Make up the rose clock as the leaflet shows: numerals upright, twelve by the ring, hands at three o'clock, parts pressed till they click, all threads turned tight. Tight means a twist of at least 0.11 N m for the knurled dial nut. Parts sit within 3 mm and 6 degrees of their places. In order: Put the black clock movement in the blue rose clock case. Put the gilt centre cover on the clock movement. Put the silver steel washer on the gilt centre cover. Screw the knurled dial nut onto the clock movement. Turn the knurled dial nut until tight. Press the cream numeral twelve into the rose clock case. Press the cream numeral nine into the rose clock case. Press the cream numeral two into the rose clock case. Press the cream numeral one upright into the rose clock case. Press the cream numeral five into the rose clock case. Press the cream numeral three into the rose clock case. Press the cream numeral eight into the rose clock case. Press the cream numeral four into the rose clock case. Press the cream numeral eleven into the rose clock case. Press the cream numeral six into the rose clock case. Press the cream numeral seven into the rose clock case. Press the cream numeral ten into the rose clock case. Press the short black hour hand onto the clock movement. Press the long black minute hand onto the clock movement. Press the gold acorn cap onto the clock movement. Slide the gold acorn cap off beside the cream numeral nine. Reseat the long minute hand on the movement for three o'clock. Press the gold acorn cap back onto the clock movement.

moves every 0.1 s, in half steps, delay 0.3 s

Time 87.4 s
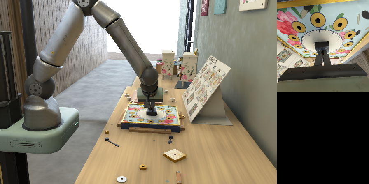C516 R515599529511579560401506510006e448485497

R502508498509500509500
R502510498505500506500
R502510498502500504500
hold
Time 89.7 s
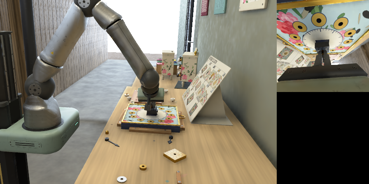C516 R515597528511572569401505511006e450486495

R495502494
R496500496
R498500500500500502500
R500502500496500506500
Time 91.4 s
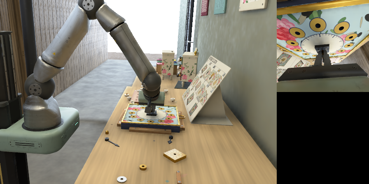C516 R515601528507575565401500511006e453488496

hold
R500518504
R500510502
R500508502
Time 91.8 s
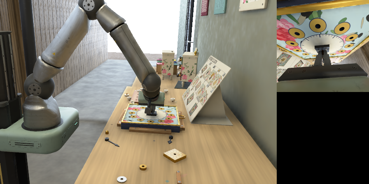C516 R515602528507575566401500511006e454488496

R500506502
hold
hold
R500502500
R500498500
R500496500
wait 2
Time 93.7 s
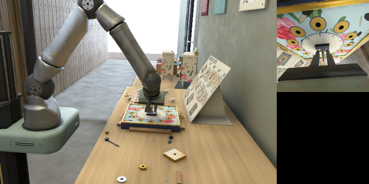C516 R515600528507576565401500511022e453487496

R507466468492492495500
R513482443487488493510
R517490415479482490500
R521492397473478488507
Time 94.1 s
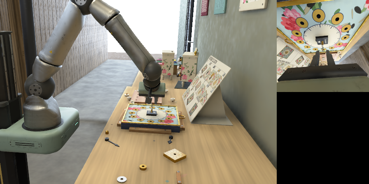C516 R515590526507577564400501509025e447484496

R521498391471476488500
R521502391473474490507
R523506390473474490500
R523510390471474492508
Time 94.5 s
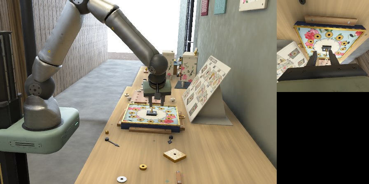C516 R519588507505586551401510494039e446483494

R521512391470474494500
R521516391472472494507
R521520389472472496500
R521528393472474498506
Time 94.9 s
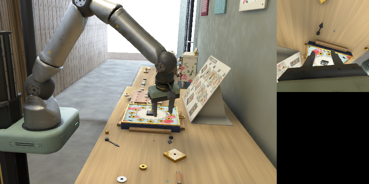C516 R524589483503595532405513472054e450486491

R523536398474474498500
R520544407476476498504
R514554423480480500500
R510552449486486501500
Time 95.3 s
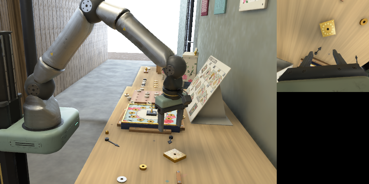C516 R529595459501599513413507451067e457491487

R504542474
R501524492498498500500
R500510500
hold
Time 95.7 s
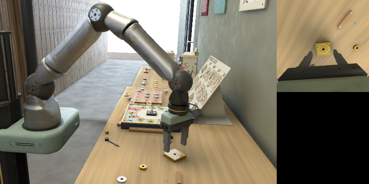C516 R531605444500600500421500439071e465498482

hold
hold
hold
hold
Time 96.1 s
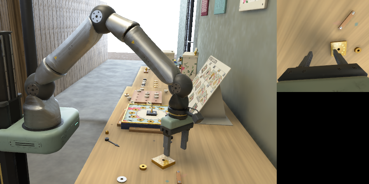C516 R531608444500600500421500439071e466500482

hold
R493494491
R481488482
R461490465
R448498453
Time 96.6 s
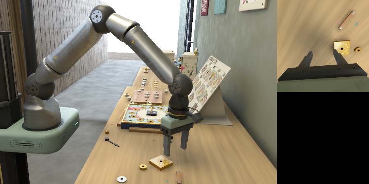C516 R531608444500600500421500439071e466500482

R457506458500498500500
R474512476
R487510491
hold
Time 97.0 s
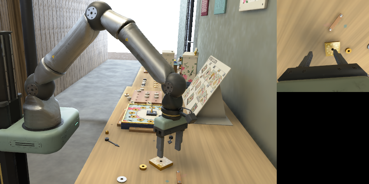C516 R524606437500600500421500439071e462497479

R500500500
hold
hold
hold
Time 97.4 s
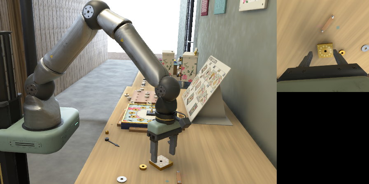C516 R520608434500600500422500438071e461496477

hold
R494506496
R491514491
R491522491
R494522496
R498514498
hold
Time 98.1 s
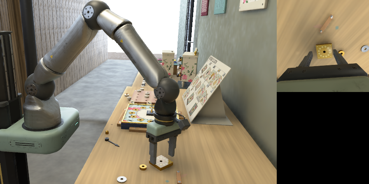C516 R519609433500600500422500438071e461497476

hold
R500500500500500500460
R500500500500500500460
R500500500500500500460
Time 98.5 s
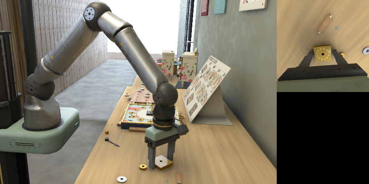C516 R519612432500600500422500438071e462498475

R500500500500500500490
R500500500500500500490
R500500500500500500490
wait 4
R500486500
R499470506
R500448526500506500500
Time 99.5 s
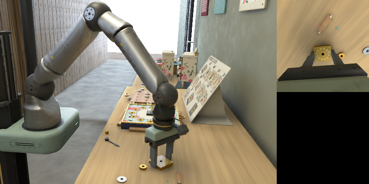C516 R519612432500600500422500438055e462498475

R498436550500512500500
R496436576500518500500
R496448596500522500500
R497460608500524500500e464470565
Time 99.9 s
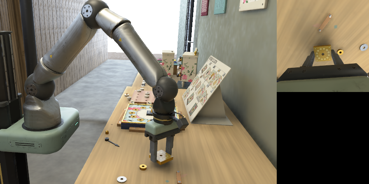C516 R519606434500600500420500439055e459494478

R497468612500526500500
R495474612500526502500
R495480612500526502500
R496484614502526500500
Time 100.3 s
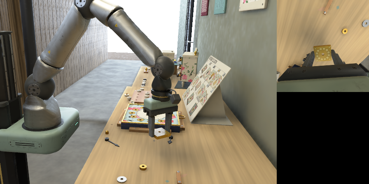C516 R518594454501600500412500453055e451486491

R494488616502526500500
R494492614500526500500
R496494616500526500500
R496496616500528500500
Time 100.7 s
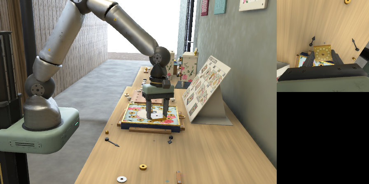C516 R517589479500600500404500471055e444482501

R496500614500528500500
R495506606500524500500
R496510592502522500500
R497512564502516500500
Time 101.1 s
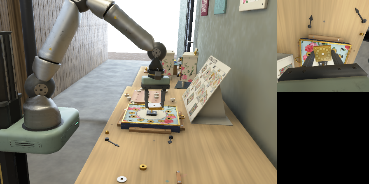C516 R516588505500600500400500491055e439481510

R499514538500508500500
R501508516
hold
R500500500
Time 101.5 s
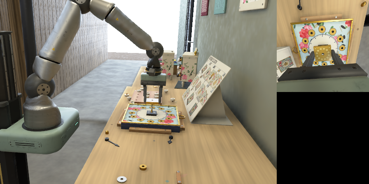C516 R515590524500600500400500507055e439483518

hold
R500500500
hold
hold
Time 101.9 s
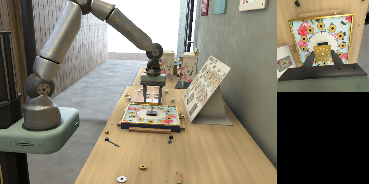C516 R515591527500600500400500509055e440483519

hold
R500514500502502498500
R500530500
R500540498
R498544500
R498536500
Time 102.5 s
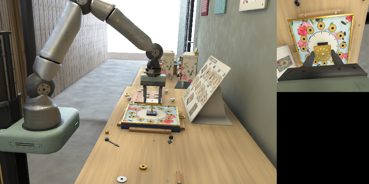C516 R515592527500600500400500509055e440483519

R500522500
R500510498
hold
hold
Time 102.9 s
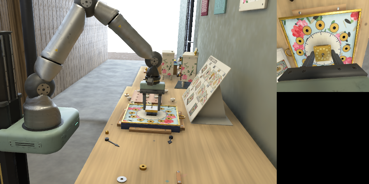C516 R515601527500600501400500509056e444486521

R500506500
R500512500
R500514500
R500512500
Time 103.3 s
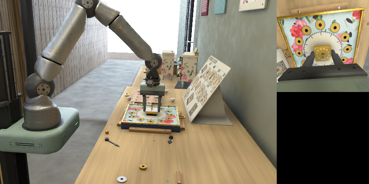C516 R515602527501600501400501509055e444486521

hold
hold
R500502500500500500511
hold
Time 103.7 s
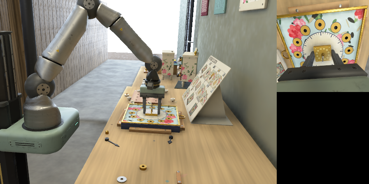C516 R515605527500600501400500509055e446487521

hold
hold
R500498500
R500488500
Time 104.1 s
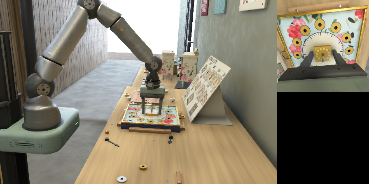C516 R515605527500600500400500509066e446488522

R500476496
R496476478
R488482453500500500496
R482486422
R478490402
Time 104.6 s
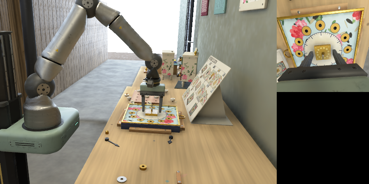C516 R515601526500600501400500509066e445487521

R475494390
R475496388500500500495
R475496386
R473498385500500502497
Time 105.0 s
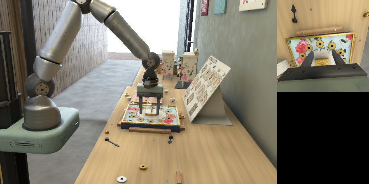C516 R511599508501600501400500509062e441483513

R473500387
R473502387
R475502388498500500500
R475502386498500500495
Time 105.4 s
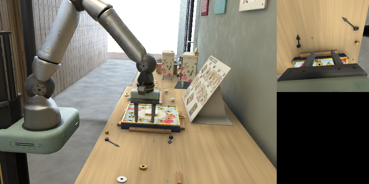C516 R505598483500600501400500509054e440480504

R475504388
R473506387
R473508387
R475510386500500500495
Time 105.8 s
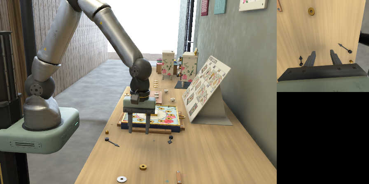C516 R499599457500600501400500509049e441481495

R475514388
R475518390498500500500
R476522398
R479524412
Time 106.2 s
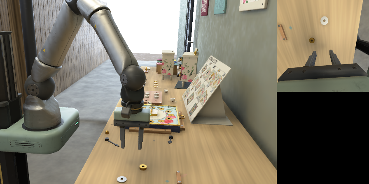C516 R493601432500600501400500509044e445484484

R487524441
R495522469500500500497
R499514490500500500497
R500504498
